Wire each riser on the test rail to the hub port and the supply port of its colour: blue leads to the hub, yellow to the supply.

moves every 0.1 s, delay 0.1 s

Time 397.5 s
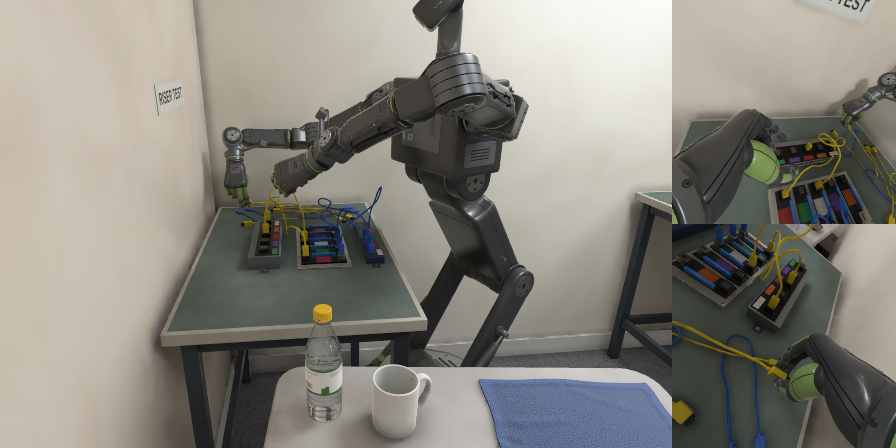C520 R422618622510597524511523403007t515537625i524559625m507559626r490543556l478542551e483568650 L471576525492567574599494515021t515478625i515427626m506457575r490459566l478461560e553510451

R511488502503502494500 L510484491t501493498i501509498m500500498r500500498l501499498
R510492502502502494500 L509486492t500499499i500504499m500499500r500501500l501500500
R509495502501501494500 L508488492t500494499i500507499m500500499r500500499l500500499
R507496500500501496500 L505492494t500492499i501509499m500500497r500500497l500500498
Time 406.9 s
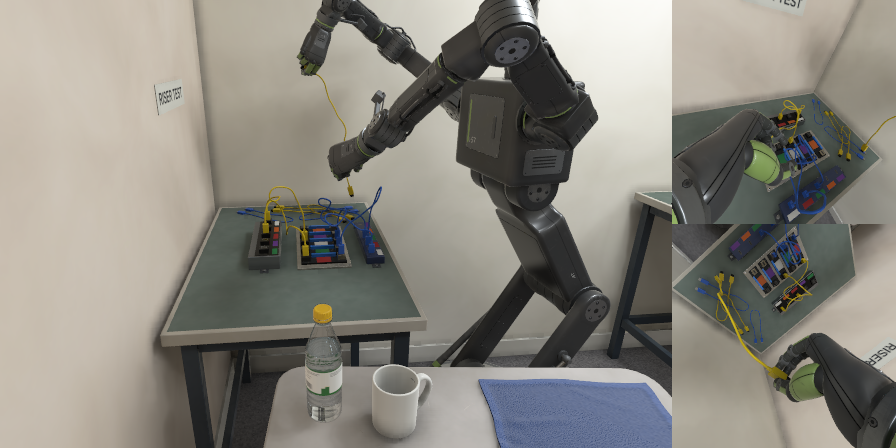C520 R477509621453550573486578439007t515536625i523559625m506558626r490543556l478542551e548494648 L505568531513567574599494488015t515474624i515432625m507457574r490460566l478461560e568492450

R505499482500497500500 B509494487
R506498480500497500500 B510493485
R507498479500497500500 B511492484
R507499477500496500500e498493491 B512491483
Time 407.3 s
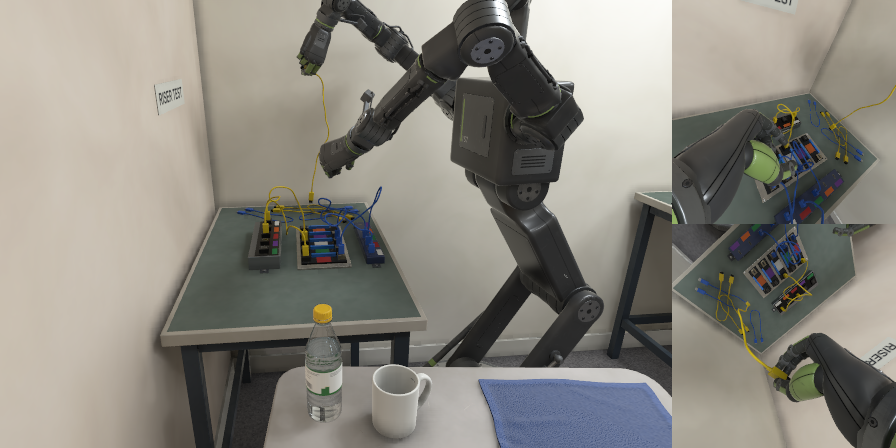C520 R477509621453549573487578439007t515536625i523559625m506558626r490543556l478542551e546493650 L500568537516567573599494484015t515474624i515432625m507457574r490460566l478461560e559492454

R507499477500496500500 B512491482
R507498476500496500500 B513491481
R507498474500496500500 B513490480
R508499474500496500500 B513490480
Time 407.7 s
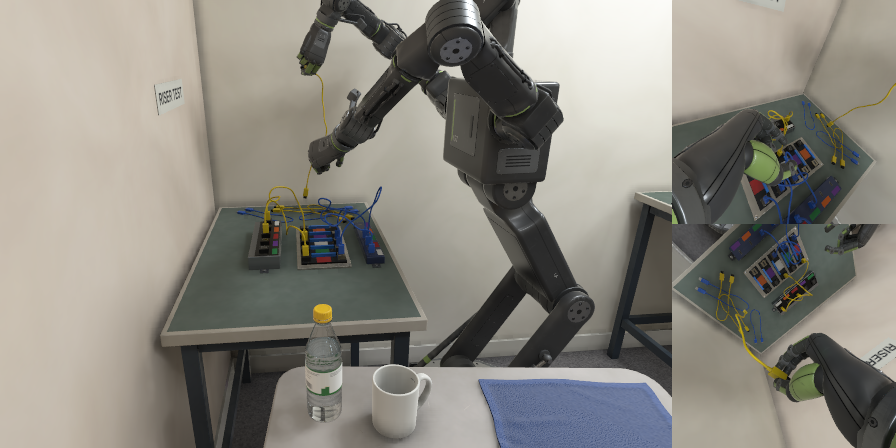C520 R476509621453549573487578439007t515536625i523559625m506558626r490543556l478542551e544490653 L493568547520567572598494479015t515474624i515432625m507457574r490460566l478461560e547491461

R508499474500496500500 B513490480
R508499475500496500500 B513490480
R507499474500496500500e496492488 B513490481
R507499475500496500500 B513491482
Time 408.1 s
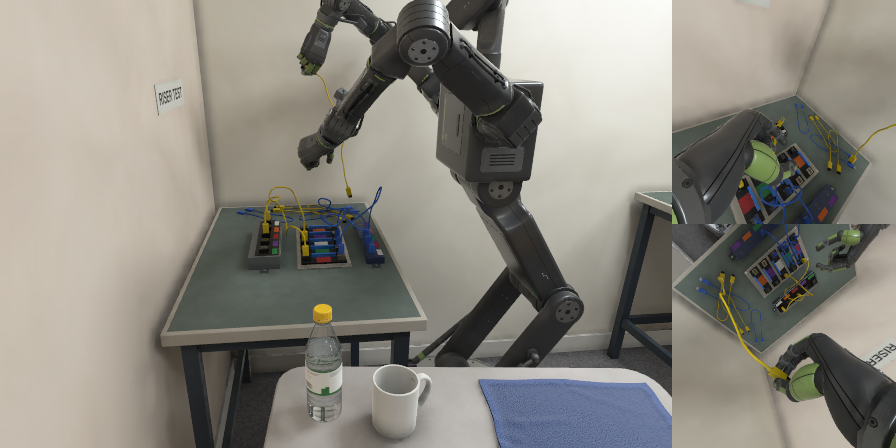C520 R477509621453549573487578439007t515536625i523559625m506558626r490543556l478542551e542488656 L487568557524567571596494473015t515474624i515432625m507457574r490460566l478461560e536491468

R507498477500497500500 B512491482
R507499478500497500500 B511492483
R507499480500497500500 B510492484
R506499482500497500500 B509493486
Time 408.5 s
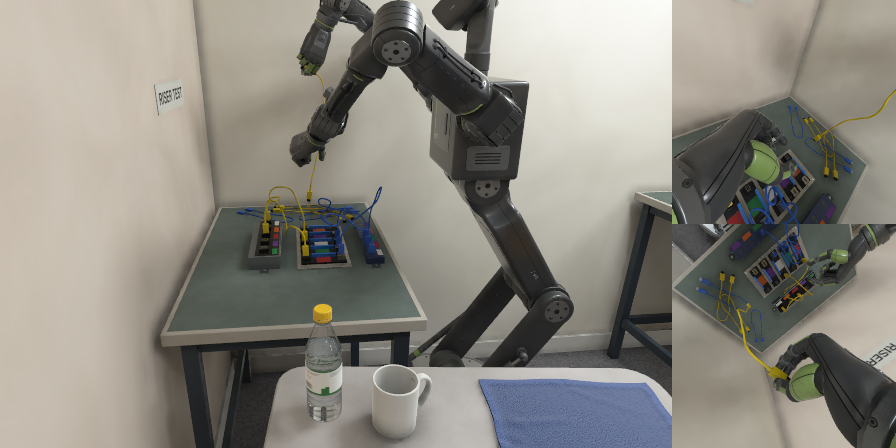C520 R477509622453549573487578439007t515536625i523559625m506558626r490543556l478542551e541485658 L482568566528567569595494468015t515474624i515432625m507457574r490460566l478461560e526492475

R505498483500497500500 B509494487
R504499486 B508495489
R503499488500499500500 B506496491
R503499490500499500500 B504497494
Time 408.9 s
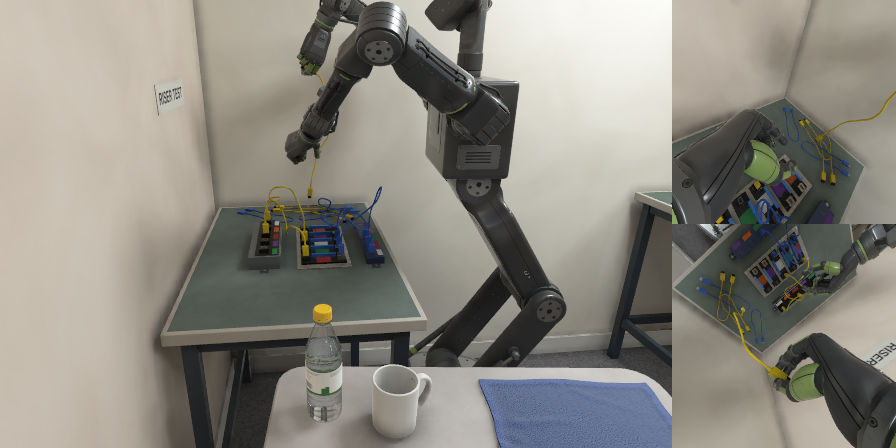C520 R476509622453549573486578439007t515536625i523559625m506558626r490543556l478542551e539484660 L479568573530567568593494465015t515474624i515432625m507457574r490460566l478461560e520492479

R504498493500499500500i500494498 B503497495
R504498495
hold
hold
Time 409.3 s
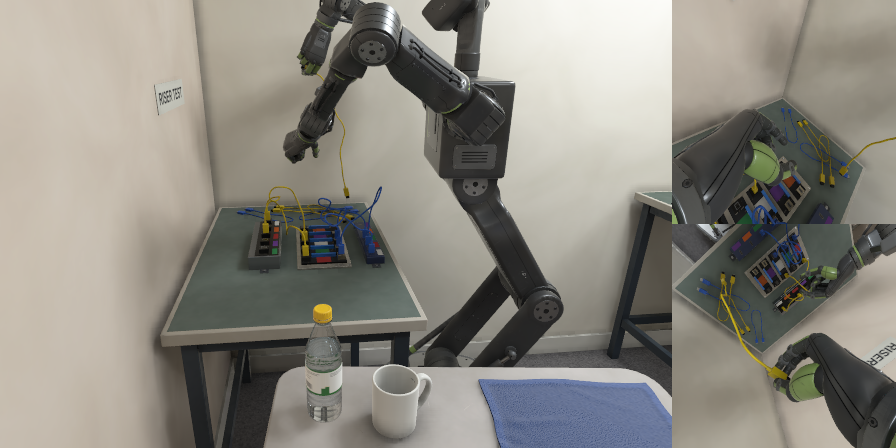C520 R477509622453550573486578439007t515536625i524559625m506558626r490543556l478542551e539484660 L478568575531567568593494464015t515474624i515432625m507457574r490460566l478461560e519492481

hold
hold
hold
hold
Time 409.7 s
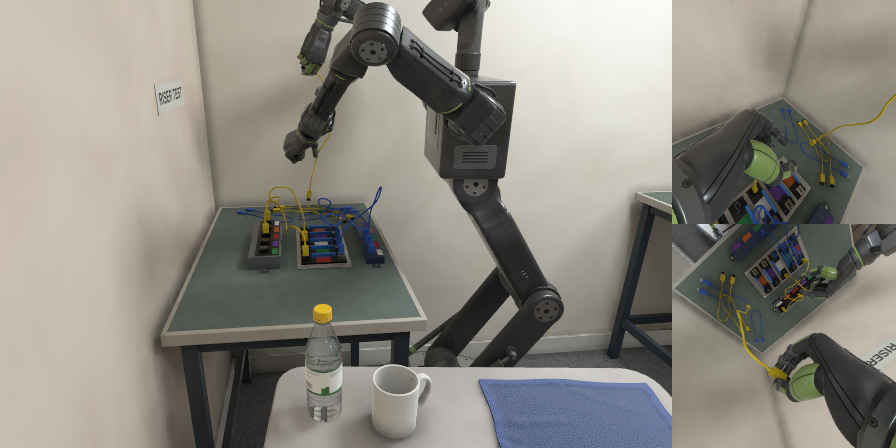C520 R477509621453549573487578439007t515536625i524559625m506558626r490543556l478542551e539484660 L478568574531567568593494464015t515474624i515432625m507457574r490460566l478461560e519492481

R501499500
hold
hold
hold
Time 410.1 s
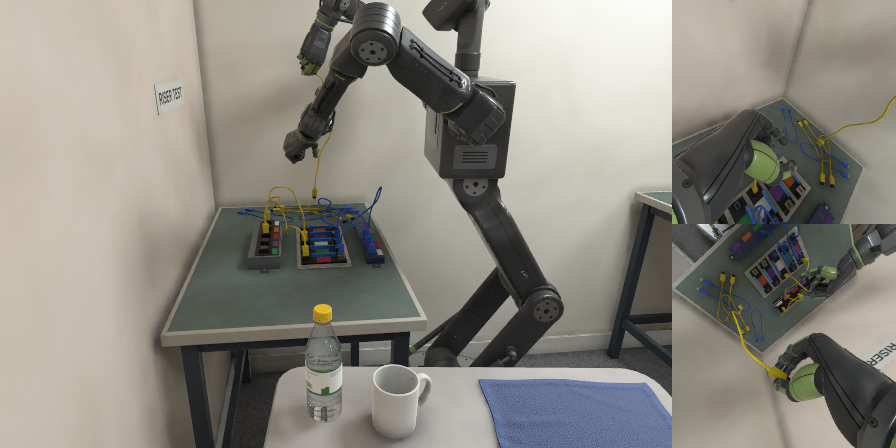C520 R477509622453549573486578439007t515536625i524559625m506558626r490543556l478542551e539484660 L478568574531567568593494464015t515474624i515432625m507457574r490460566l478461560e519492481

hold
hold
hold
hold
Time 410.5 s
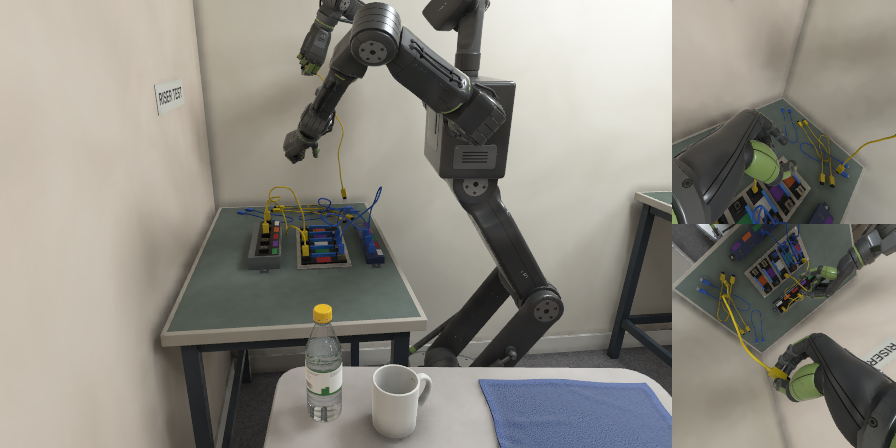C520 R477509622453549573487578439007t515536625i524559625m506558626r490543556l478542551e539484660 L478568574531567568593494464015t515474624i515432625m507457574r490460566l478461560e519492481

hold
hold
hold
hold
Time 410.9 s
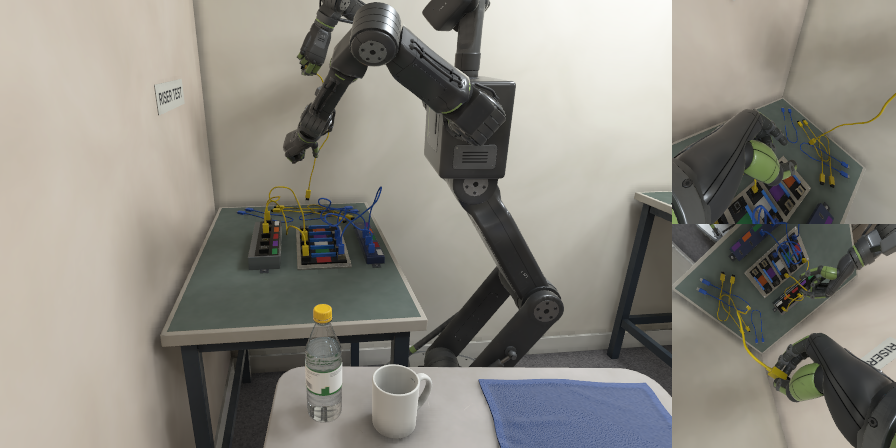C520 R477509622453549573487578439007t515536625i524559625m506558626r490543556l478542551e539484660 L478568574531567568593494464015t515474624i515432625m507457574r490460566l478461560e519492481

hold
hold
hold
hold
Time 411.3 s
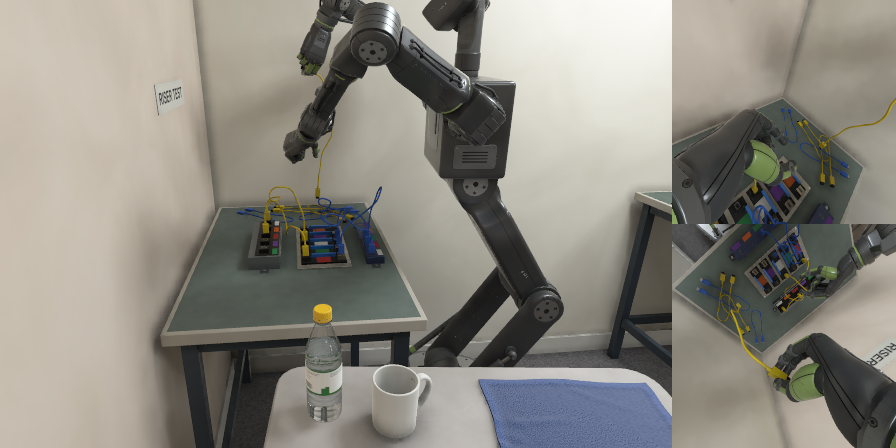C520 R477509622453549573486578439007t515536625i524559625m506558626r490543556l478542551e539484660 L478568574531567568593494464015t515474624i515432625m507457574r490460566l478461560e519492481

hold
hold
hold
hold
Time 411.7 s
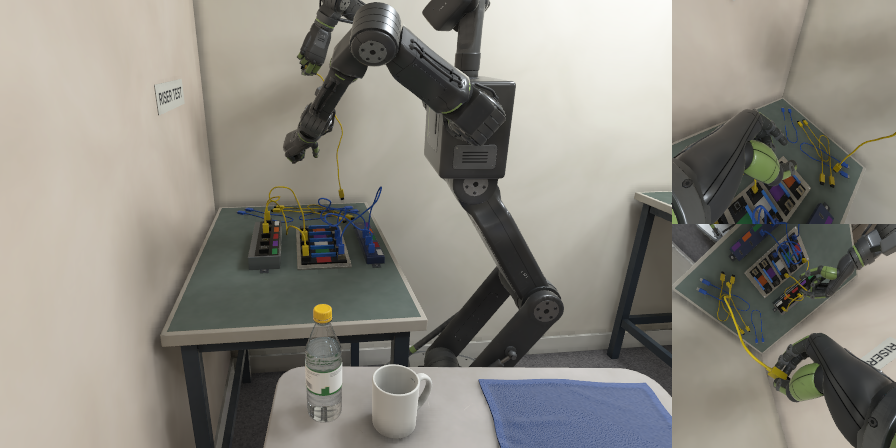C520 R477509622453549573486578439007t515536625i524559625m506558626r490543556l478542551e539484660 L478568574531567568593494464015t515474624i515432625m507457574r490460566l478461560e519492481

Rt501512496m500493496
hold
hold
hold
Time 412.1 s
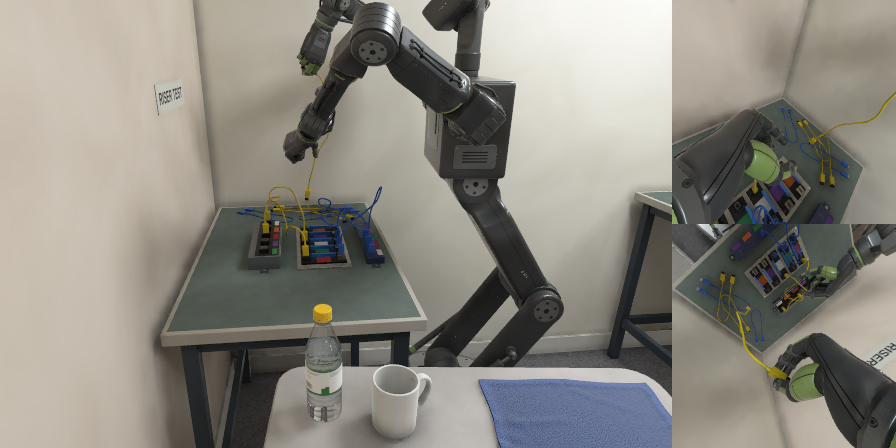C520 R477509622453549573486578439007t515536625i524559625m507558625r490543556l478542551e539484660 L478568574531567568593494464015t515474624i515432625m507457574r490460566l478461560e519492481

hold
hold
hold
hold
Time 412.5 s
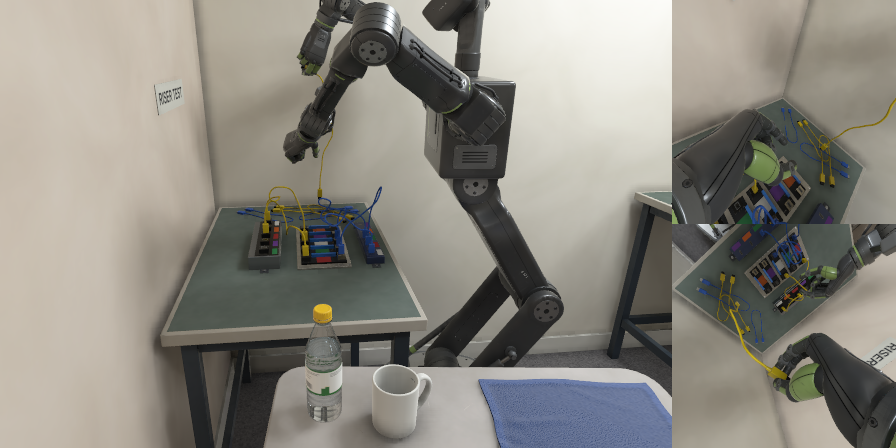C520 R477509622453549573486578439007t515536625i524559625m507558625r490543556l478542551e539484660 L478568574531567568593494464015t515474624i515432625m507457574r490460566l478461560e519492481

hold
hold
hold
hold
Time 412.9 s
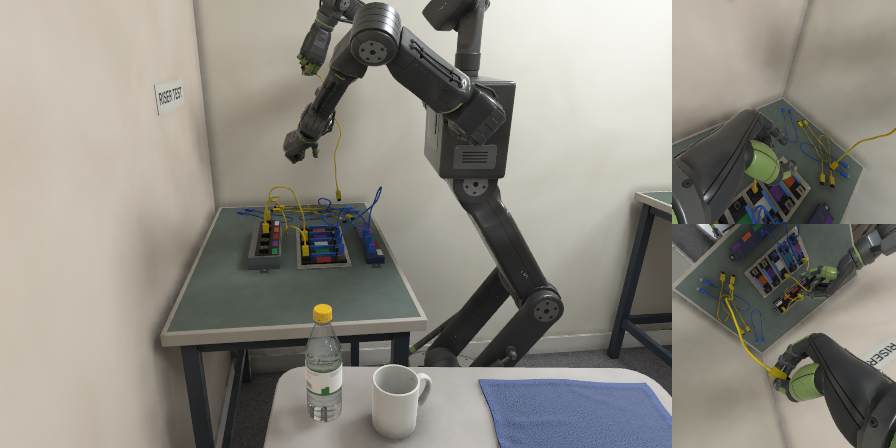C520 R477509622453549573486578439007t515536625i524559625m507558625r490543556l478542551e539484660 L478568574531567568593494464015t515474624i515432625m507457574r490460566l478461560e519492481

hold
hold
hold
hold
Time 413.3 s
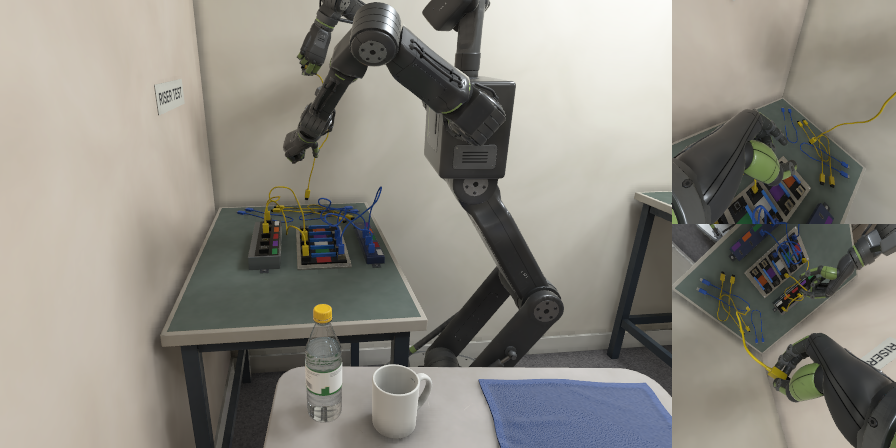C520 R477509622453549573486578439007t515536625i524559625m507558625r490543556l478542551e539484660 L478568574531567568593494464015t515474624i515432625m507457574r490460566l478461560e519492481

hold
hold
hold
hold
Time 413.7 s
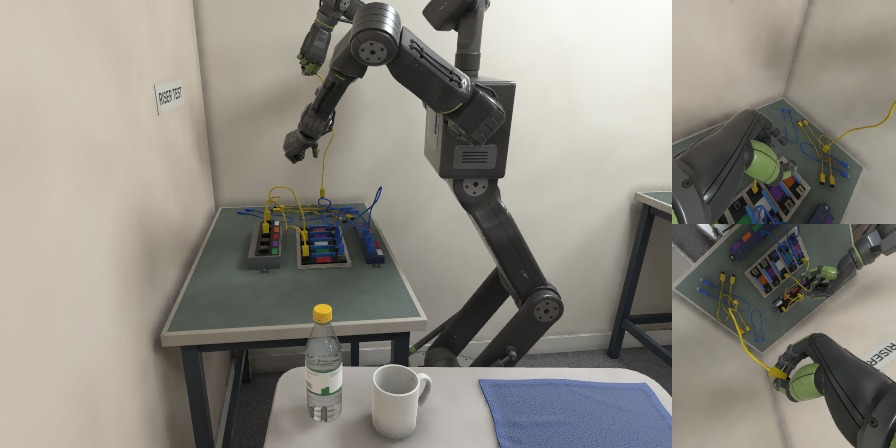C520 R477509622453549573486578439007t515536625i524559625m507558625r490543556l478542551e539484660 L478568574531567568593494464015t515474624i515432625m507457574r490460566l478461560e519492481

hold
hold
hold
Rt501513496m499494498
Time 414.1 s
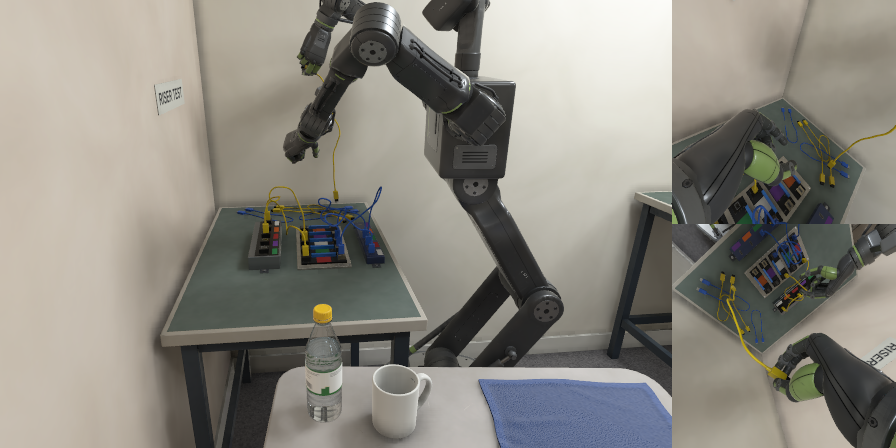C520 R477509622453549573486578439007t515536625i524559625m507558625r490543556l478542551e539484660 L478568574531567568593494464015t515474624i515432625m507457574r490460566l478461560e519492481

hold
hold
hold
hold
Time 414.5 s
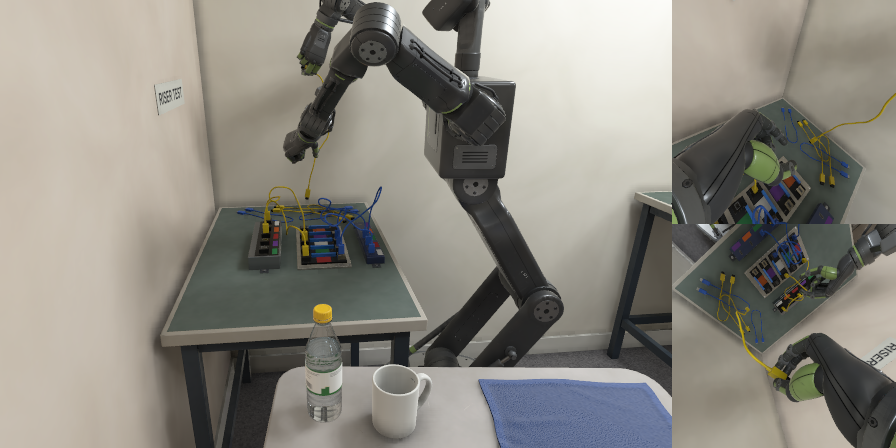C520 R477509622453549573486578439007t515536625i524559625m506558625r490543556l478542551e539484660 L478568574531567568593494464015t515474624i515432625m507457574r490460566l478461560e519492481

hold
hold
hold
hold
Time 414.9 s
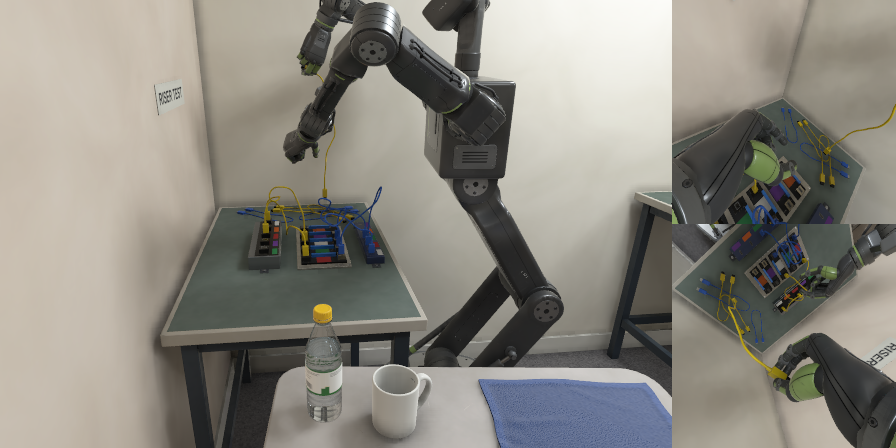C520 R477509622453549573486578439007t515536625i524559625m506558625r490543556l478542551e539484660 L478568574531567568593494464015t515474624i515432625m507457574r490460566l478461560e519492481

hold
hold
hold
hold
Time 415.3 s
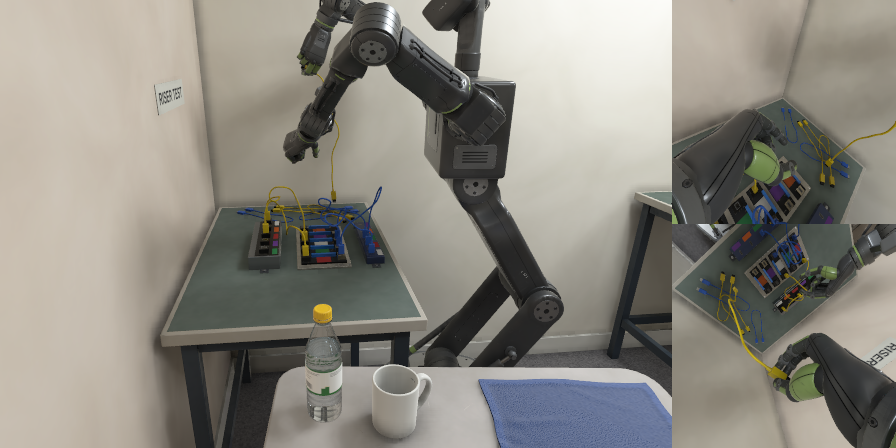C520 R477509622453549573486578439007t515536625i524559625m506558625r490543556l478542551e539484660 L478568574531567568593494464015t515474624i515432625m507457574r490460566l478461560e519492481

hold
hold
hold
hold
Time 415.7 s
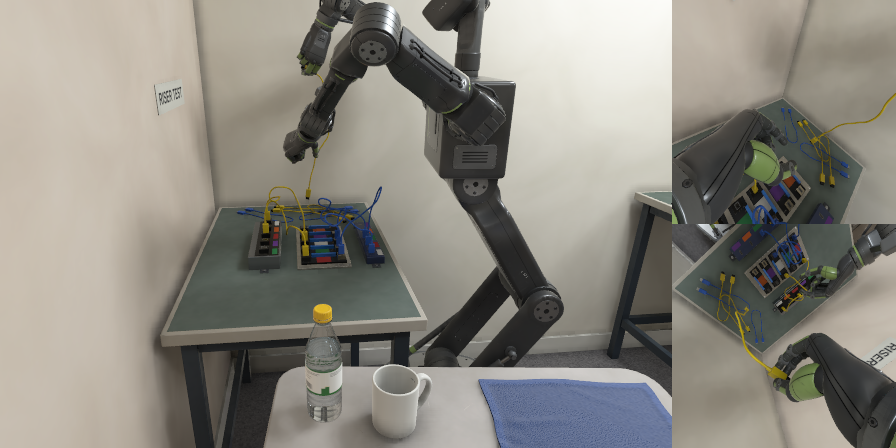C520 R477509622453549573486578439007t515536625i524559625m506558625r490543556l478542551e539484660 L478568574531567568593494464015t515474624i515432625m507457574r490460566l478461560e519492481

hold
hold
hold
hold
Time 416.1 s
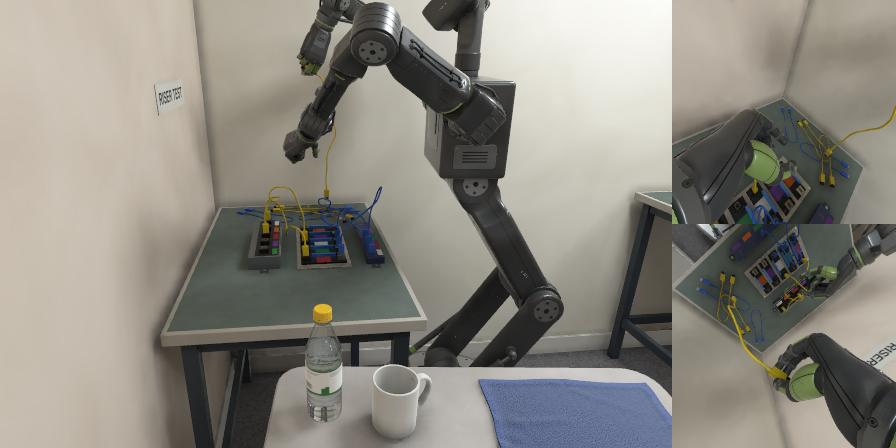C520 R477509622453549573486578439007t515536625i524559625m506558625r490543556l478542551e539484660 L478568574531567568593494464015t515474624i515432625m507457574r490460566l478461560e519492481

hold
hold
hold
hold
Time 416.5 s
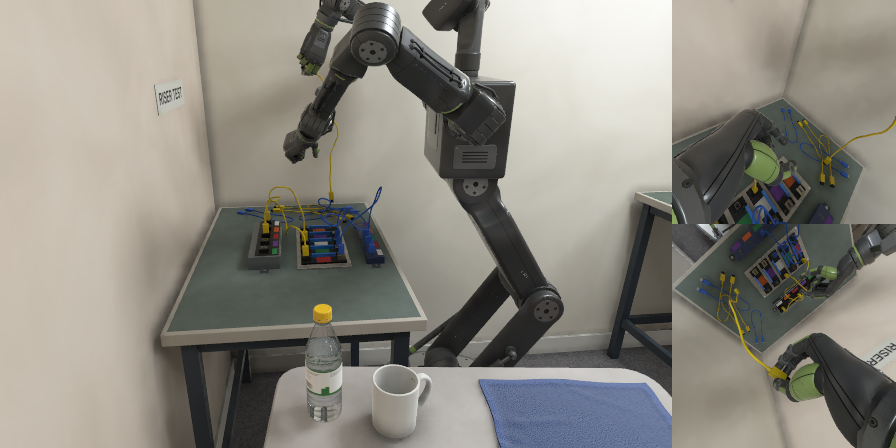C520 R477509622453549573486578439007t515536625i524559625m506558625r490543556l478542551e539484660 L478568574531567568593494464015t515474624i515432625m507457574r490460566l478461560e519492481

hold
hold
hold
hold
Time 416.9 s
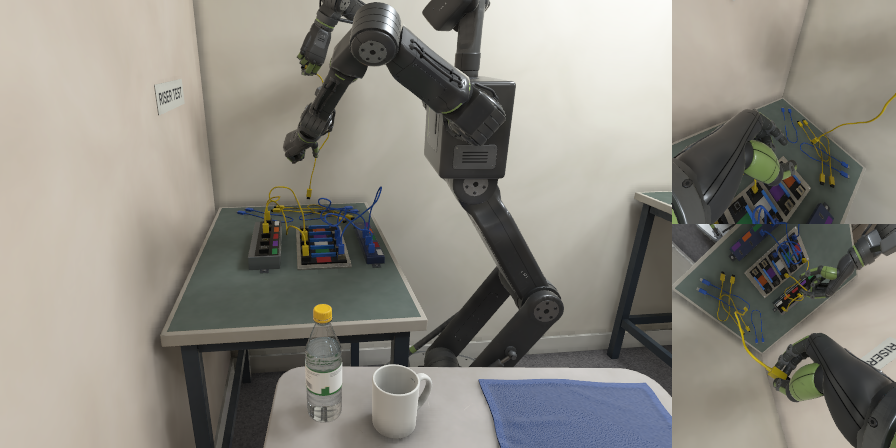C520 R477509622453549573486578439007t515536625i524559625m506558625r490543556l478542551e539484660 L478568574531567568593494464015t515474624i515432625m507457574r490460566l478461560e519492481

hold
hold
hold
hold
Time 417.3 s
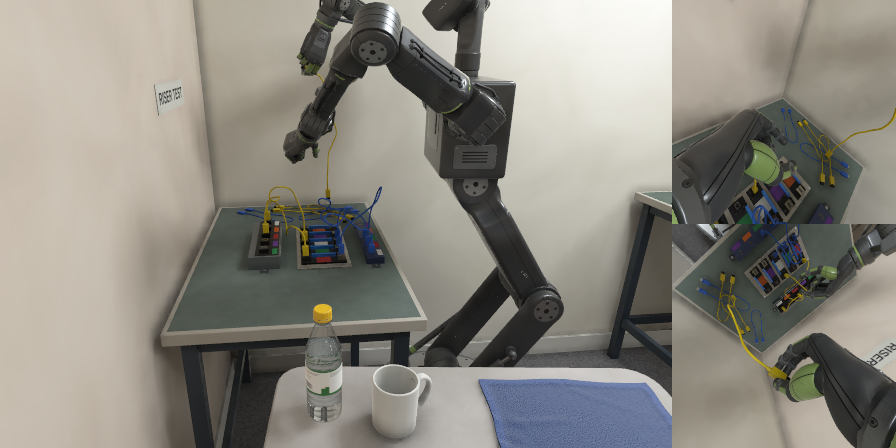C520 R477509622453549573486578439007t515536625i524559625m506558625r490543556l478542551e539484660 L478568574531567568593494464015t515474624i515432625m507457574r490460566l478461560e519492481

hold
hold
hold
hold
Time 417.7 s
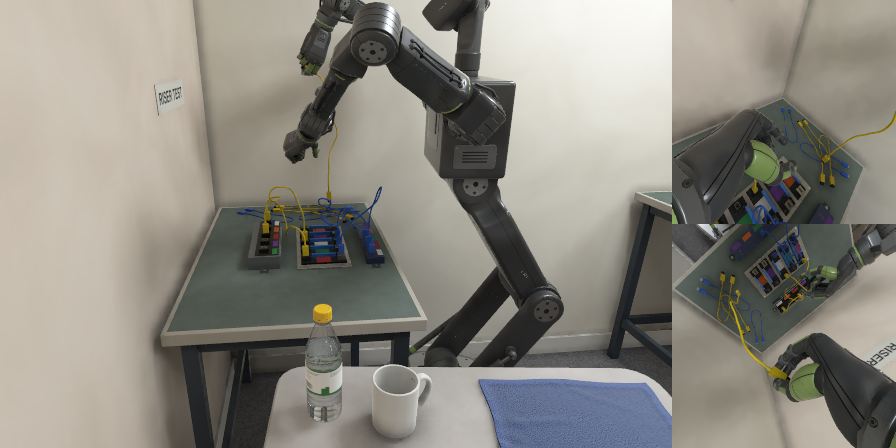C520 R477509622453549573486578439007t515536625i524559625m506558625r490543556l478542551e539484660 L478568574531567568593494464015t515474624i515432625m507457574r490460566l478461560e519492481

hold
hold
hold
hold
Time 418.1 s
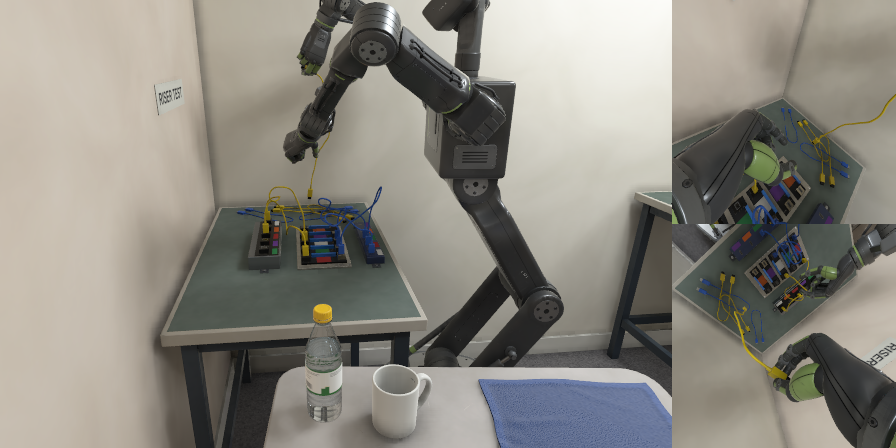C520 R477509622453549573486578439007t515536625i524559625m506558625r490543556l478542551e539484660 L478568574531567568593494464015t515474624i515432625m507457574r490460566l478461560e519492481

hold
hold
hold
hold
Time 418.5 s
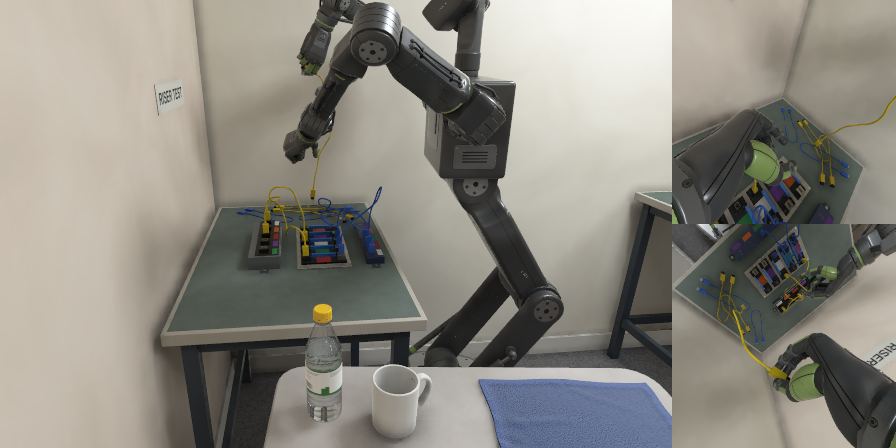C520 R477509622453549573486578439007t515536625i524559625m506558625r490543556l478542551e539484660 L478568574531567568593494464015t515474624i515432625m507457574r490460566l478461560e519492481

hold
hold
hold
hold
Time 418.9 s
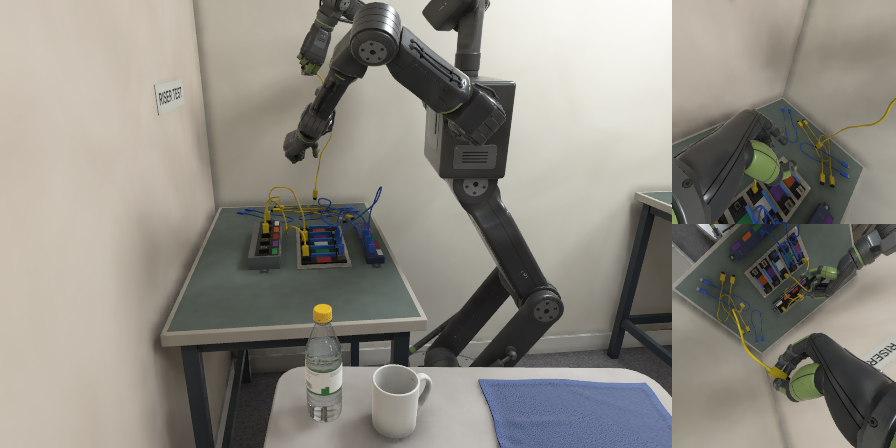C520 R477509622453549573486578439007t515536625i524559625m506558625r490543556l478542551e539484660 L478568574531567568593494464015t515474624i515432625m507457574r490460566l478461560e519492481

hold
hold
hold
hold
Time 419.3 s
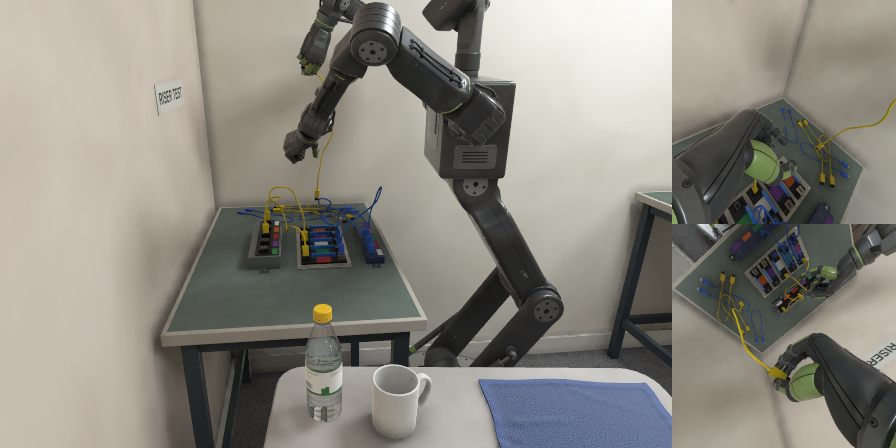C520 R477509622453549573486578439007t515536625i524559625m506558625r490543556l478542551e539484660 L478568574531567568593494464015t515474624i515432625m507457574r490460566l478461560e519492481

hold
hold
hold
hold
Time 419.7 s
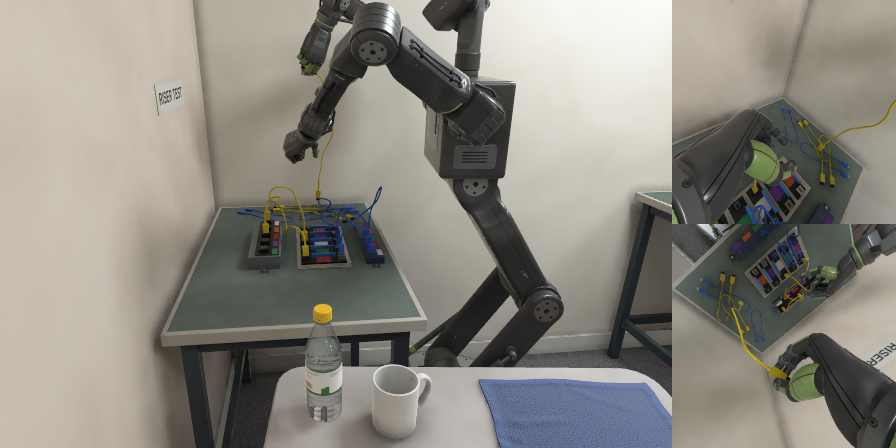C520 R477509622453549573486578439007t515536625i524559625m506558625r490543556l478542551e539484660 L478568574531567568593494464015t515474624i515432625m507457574r490460566l478461560e519492481

hold
hold
hold
hold
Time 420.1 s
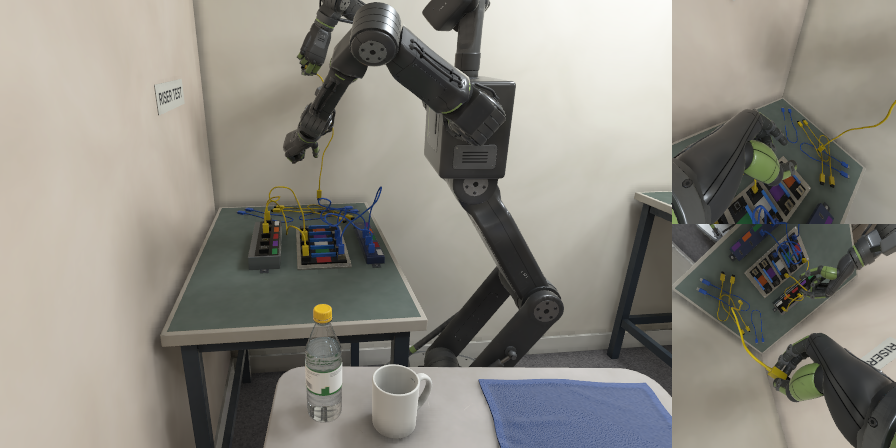C520 R477509622453549573486578439007t515536625i524559625m506558625r490543556l478542551e539484660 L478568574531567568593494464015t515474624i515432625m507457574r490460566l478461560e519492481

hold
hold
hold
hold
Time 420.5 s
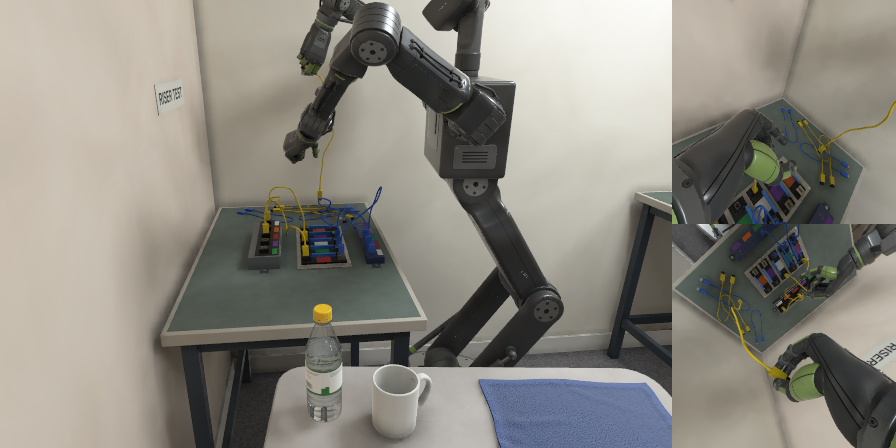C520 R477509622453549573486578439007t515536625i524559625m506558625r490543556l478542551e539484660 L478568574531567568593494464015t515474624i515432625m507457574r490460566l478461560e519492481

hold
hold
hold
hold
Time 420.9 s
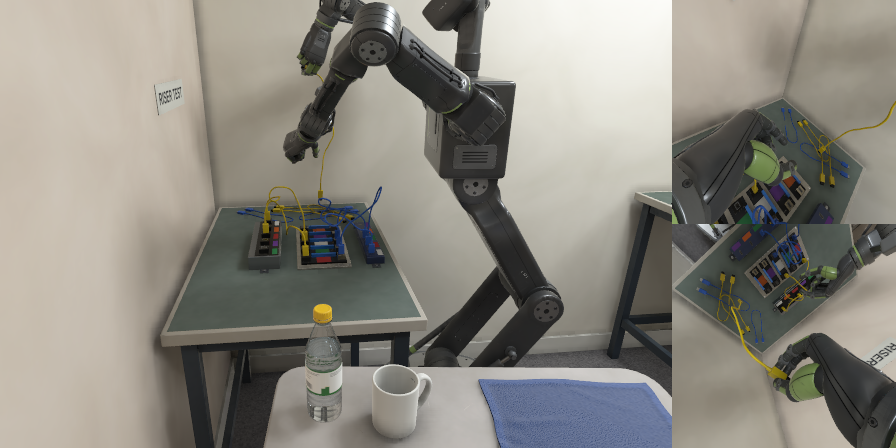C520 R477509622453549573486578439007t515536625i524559625m506558625r490543556l478542551e539484660 L478568574531567568593494464015t515474624i515432625m507457574r490460566l478461560e519492481

hold
hold
L503499500
L514496502498499501500
L526493503496497501500e497541460
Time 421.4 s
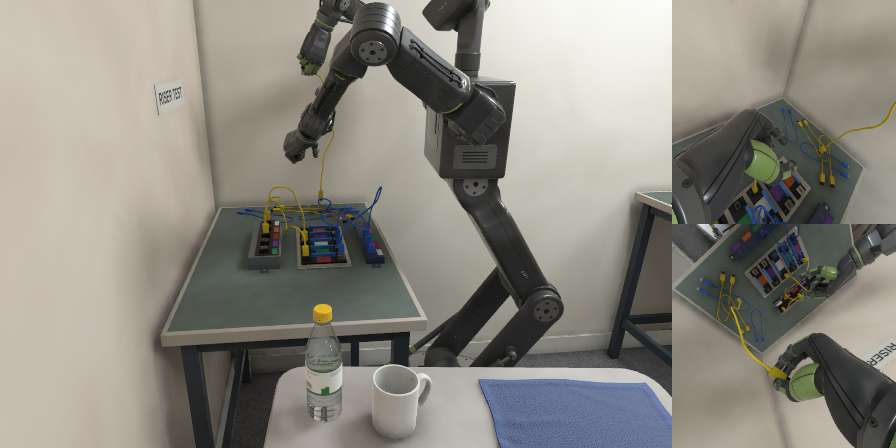C520 R477509622453549573487578439007t515536625i524559625m506558625r490543556l478542551e539484660 L479568575530567568593494464015t515474624i515432625m507457574r490460566l478461560e519495476

L536497507494495502500e493547468
L541504514493494504500e487536494
L538514522492493505500e479526518
L533523528492493504500e474520537
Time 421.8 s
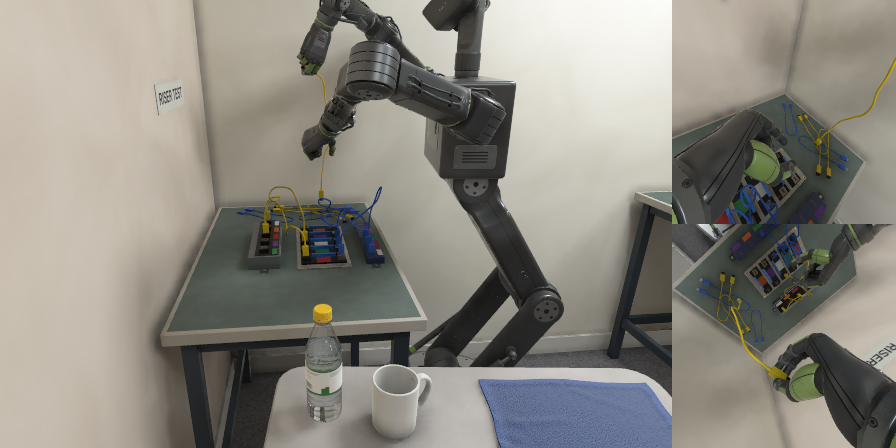C520 R477509621453549573486578439007t515536625i524559625m506558625r490543556l478542551e539484660 L494569579523574563596495472015t515474624i515432625m507457574r490460566l478461560e513511471

L526529532493493504500e472520549
L520533532493493504500e475519558
L514535532492493504500
L508536532492493504500
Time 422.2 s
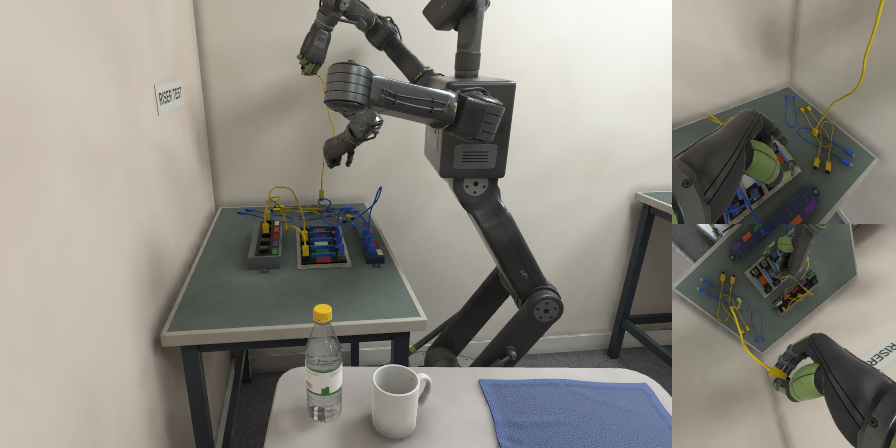C520 R476509622454550573487578439007t515536625i524559625m506558625r490543556l478542551e539484660 L503582592512582556598498482015t515474624i515432625m507457574r490460566l478461560e503519495

L502535532492492504500
Rt502513495 L497535532492492503500
L490533532492493503500e501535548
L484531531492493504500e504547537
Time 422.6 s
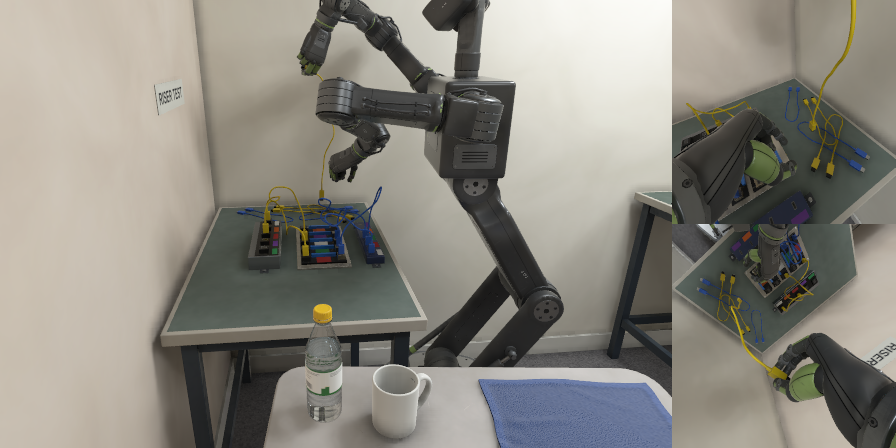C520 R477509622453549573486578439007t515536624i524559625m506558625r490543556l478542551e539484660 L503598606502588547600501493015t515474624i515432625m507457574r490460566l478461560e501531519

L480525526493494504500e506547528
L479517521495495503500e507538519
L481511513497497502500e506530510
L486506508498498501500e505523504
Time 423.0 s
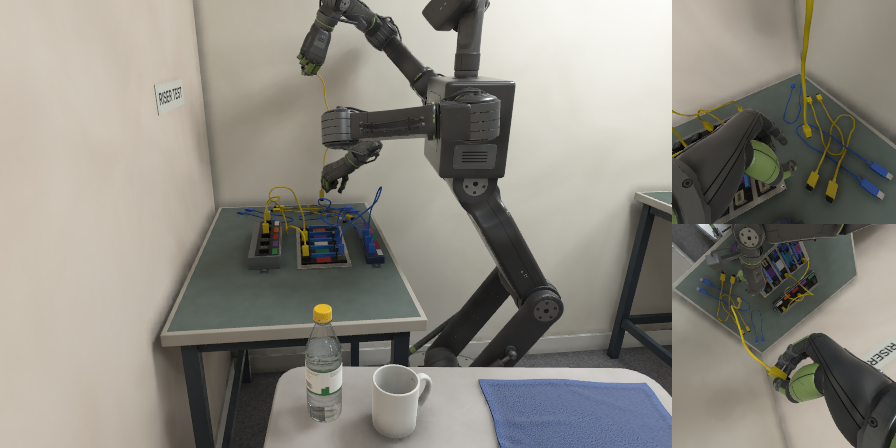C520 R477509622453550573487578439007t515536624i524559625m506558625r490543556l478542551e539484660 L494609617495592538600505501015t515474624i515432625m507457574r490460566l478461560e503547528

L492502504e504518502
L497500501e502511498
Le501506499
hold
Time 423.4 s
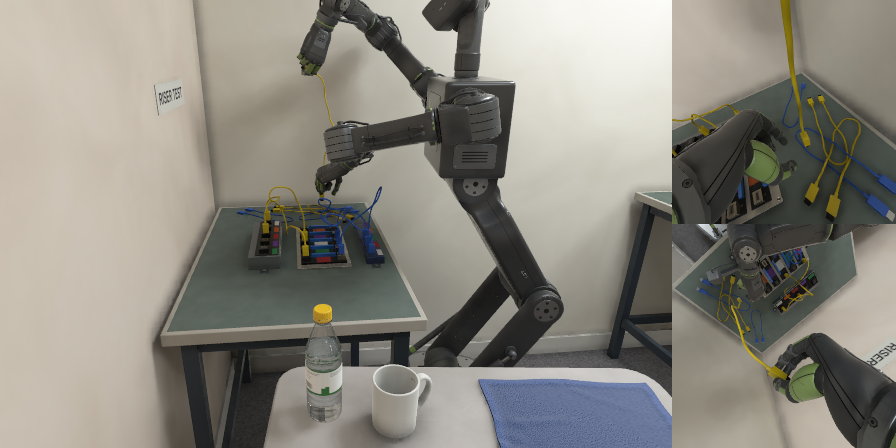C520 R477509622453549573486578439007t516536624i524559625m506558625r490543556l478542551e539484660 L490610619494593536600506502015t515474624i515432625m507457574r490460566l478461560e504553528

hold
L492501504500501499500e502507500
L483503510500502498500e504513501
L487504515500502498500e507517507
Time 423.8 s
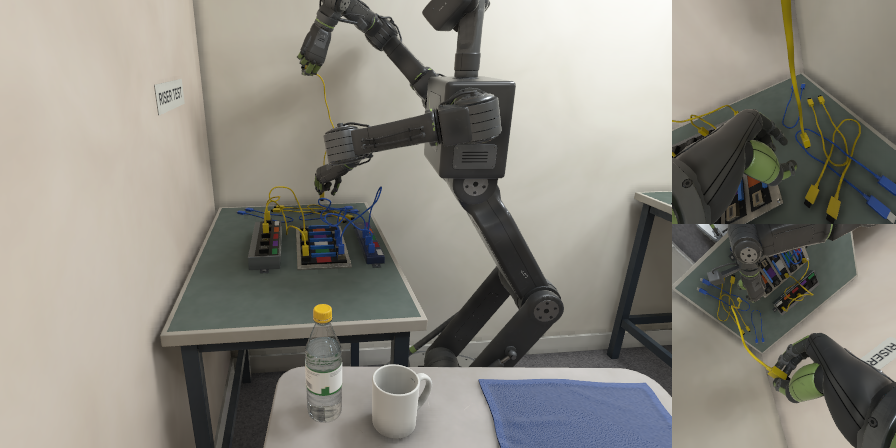C520 R477509622453549573486578439007t516536624i524559625m506558625r490543556l478542551e539484660 L488611620495593536600505502015t515474624i515432625m507457574r490460566l478461560e505555528

L495503518500501498500e509516513
L500501516501501498500e508511514
L501500512
L501499505
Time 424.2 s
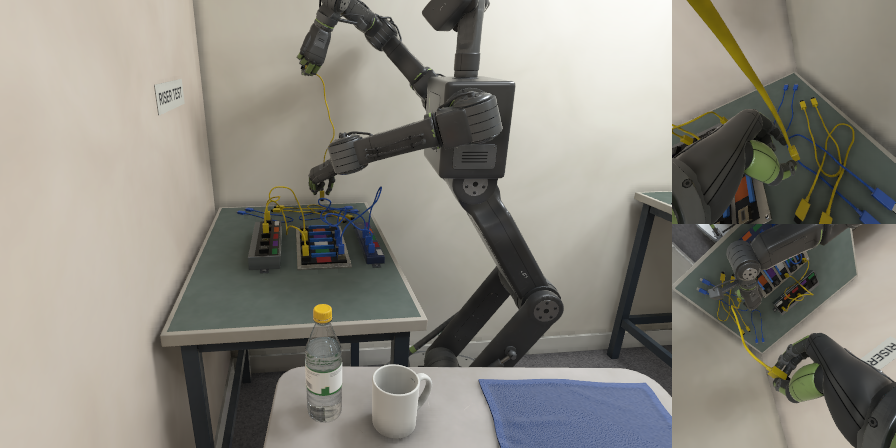C520 R477509622453550573486578439007t516536624i524559625m506558625r490543556l478542551e539484660 L485612627499593536600501499015t515474624i515432625m507457574r490460566l478461560e508560533

hold
hold
Lt500495500i500504500
hold
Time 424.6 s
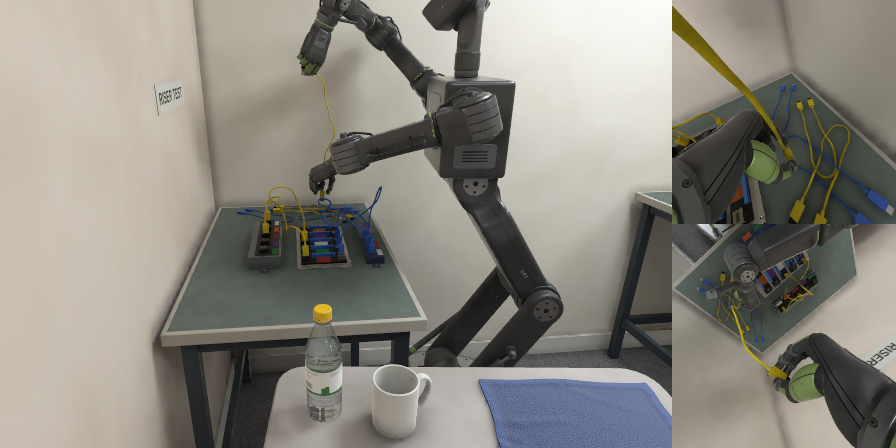C520 R477509622453549573486578439007t516536624i524559625m506558625r490543556l478542551e539484660 L485612628499593537600501499015t515474624i515432625m507457574r490460566l478461560e509560534

Li500504500
Rt500513496 Lt500496500i500504500
Li500504500
Lt499497500i500505500
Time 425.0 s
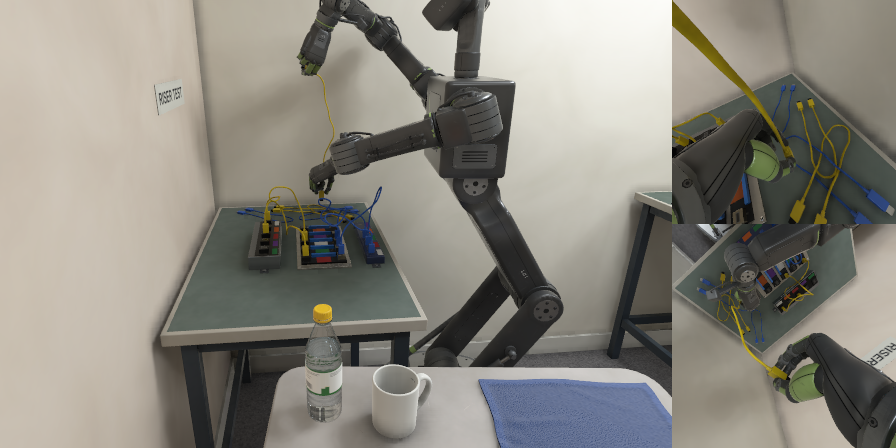C520 R477509622453550573487578439007t515536624i524559625m506558625r490543556l478542551e539484660 L485612628499593537600501499007t515468624i515437625m507457574r490460566l478461560e509560534

Lt499500500i500501500
Lt501495498i501505498m500500499r500500499l501500499
Lt501491497i501509497m500500497r500500497l501500497
Lt502489497i502510497
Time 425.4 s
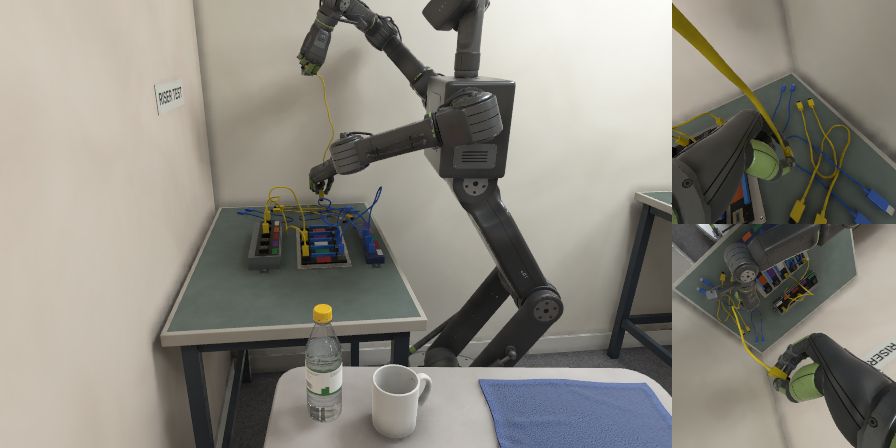C520 R477509622453550573486578439007t515536624i524559625m506558625r490543556l478542551e539484660 L485612628499593537600501499005t515468624i516439625m507457574r490460565l479461559e509560534

Lt501490497m500500497r500500497l501500497
Lt501489497m500500497r500500497
Li501510497m500500497r500500497l501500498
Lt501490497m500500497r500500497l500500498
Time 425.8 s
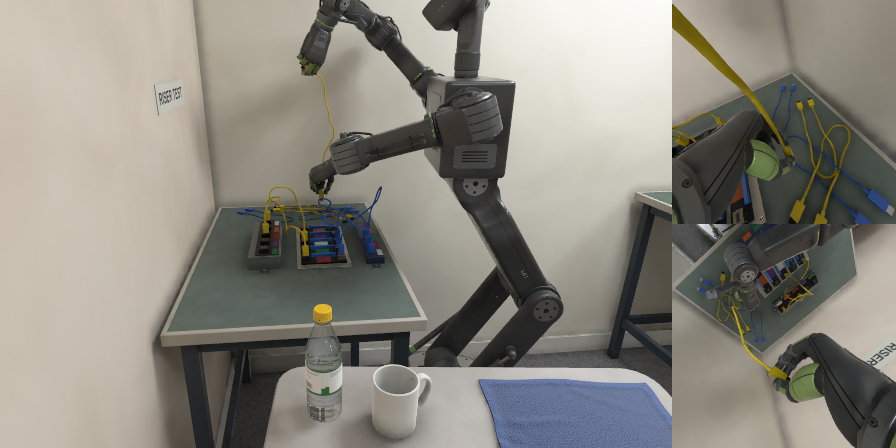C520 R477509622453550573486578439007t515536624i524559625m506558625r490543556l478542551e539484660 L485612628499593537600501499004t515467624i516439625m507456570r490460561l479461556e509560534

hold
Lm500500497r500499497l500500498
hold
Lm500500497l500499498
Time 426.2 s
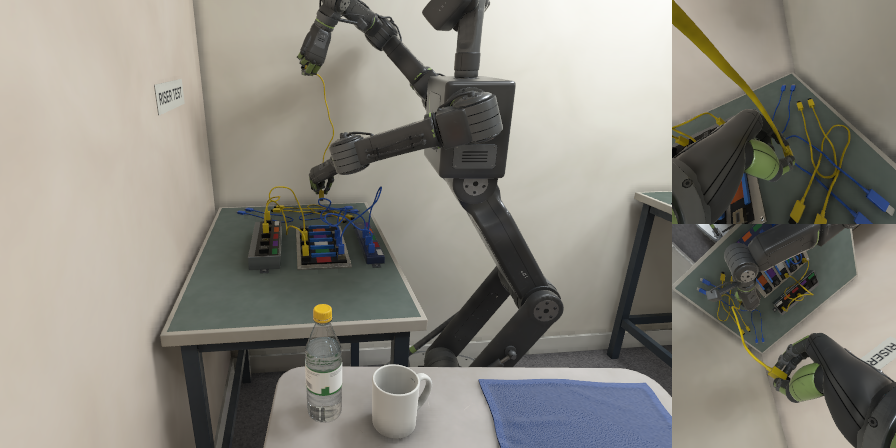C520 R477509622453550573486578439007t515536624i524559625m506558625r490543556l478542551e539484660 L485612628499593537600501499004t515467624i516440625m507456566r490460558l479461553e509560534

L500498500
Lm500499498r499499499l500499499
hold
hold
R500501492497505496500 L511490494m500499499r500498499l500499499
